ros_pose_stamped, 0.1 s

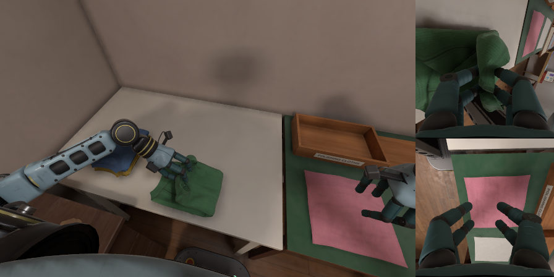R 345 -326 191, 0 0 -100, 100 -2 0, 40, tips 19 -28 131, 19 28 131, -19 28 131, -19 -28 131. L 348 152 95, -2 -67 -74, -2 -74 67, 2, tips 19 12 129, 19 -7 127, -19 -7 128, -19 11 129. Base. Head 14 52. Camera 125 18 594, 60 15 -78, 25 -97 0
right_pose: {position: {x: 0.3449, y: -0.3263, z: 0.1907}, orientation: {x: 0.715, y: 0.699, z: 0.002, w: 0.000}}
right_gripper: {position: 0.0400}
right_thumb: {thumb_x: 0.0188, thumb_y: -0.0282, thumb_z: 0.1312}
right_index: {index_x: 0.0186, index_y: 0.0280, index_z: 0.1309}
right_middle: {middle_x: -0.0186, middle_y: 0.0277, middle_z: 0.1312}
right_ring: {ring_x: -0.0186, ring_y: -0.0277, ring_z: 0.1312}
left_pose: {position: {x: 0.3477, y: 0.1521, z: 0.0946}, orientation: {x: 0.932, y: -0.013, z: -0.006, w: 0.362}}
left_gripper: {position: 0.0022}
left_thumb: {thumb_x: 0.0189, thumb_y: 0.0117, thumb_z: 0.1290}
left_index: {index_x: 0.0186, index_y: -0.0066, index_z: 0.1271}
left_middle: {middle_x: -0.0186, middle_y: -0.0072, middle_z: 0.1275}
left_ring: {ring_x: -0.0186, ring_y: 0.0106, ring_z: 0.1294}
base: {forward: 0.0000, left: 0.0000, turn_left: 0.000}
head: {pan: 0.249, tilt: 0.899}

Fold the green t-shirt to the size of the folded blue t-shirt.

right_pose: {position: {x: 0.3449, y: -0.3264, z: 0.1906}, orientation: {x: 0.715, y: 0.699, z: 0.002, w: 0.001}}
right_gripper: {position: 0.0405}
right_thumb: {thumb_x: 0.0188, thumb_y: -0.0286, thumb_z: 0.1311}
right_index: {index_x: 0.0186, index_y: 0.0282, index_z: 0.1316}
right_middle: {middle_x: -0.0186, middle_y: 0.0278, middle_z: 0.1311}
right_ring: {ring_x: -0.0186, ring_y: -0.0278, ring_z: 0.1312}
left_pose: {position: {x: 0.3477, y: 0.1645, z: 0.0813}, orientation: {x: 0.928, y: -0.012, z: -0.007, w: 0.372}}
left_gripper: {position: 0.0000}
left_thumb: {thumb_x: 0.0188, thumb_y: -0.0098, thumb_z: 0.1174}
left_index: {index_x: 0.0186, index_y: 0.0209, index_z: 0.1085}
left_middle: {middle_x: -0.0186, middle_y: 0.0208, middle_z: 0.1079}
left_ring: {ring_x: -0.0186, ring_y: -0.0220, ring_z: 0.1075}
base: {forward: -0.0001, left: 0.0000, turn_left: 0.000}
